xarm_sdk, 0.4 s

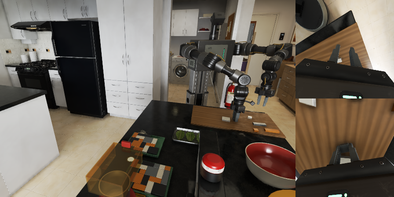R 594 -65 933, 0 0 -100, 97 -25 0, 25. L 545 175 1012, 0 0 -100, 93 37 0, 30. Base. Camera 1502 -867 1496, -92 17 -36, 18 98 0
right.set_servo_cartesian([594.1, -64.9, 933.0, 179.9, -0.3, 75.8])
right.set_gripper_position(192)
left.set_servo_cartesian([545.0, 174.6, 1011.6, -179.8, 0.2, 111.6])
left.set_gripper_position(230)
base.move(0.0, 0.0, 0.0)

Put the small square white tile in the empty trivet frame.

right.set_servo_cartesian([583.0, -87.6, 994.1, 179.8, -0.3, 75.8])
right.set_gripper_position(165)
left.set_servo_cartesian([552.0, 155.4, 1007.7, -179.9, 0.1, 116.2])
left.set_gripper_position(292)
base.move(0.1, 0.0, 0.0)
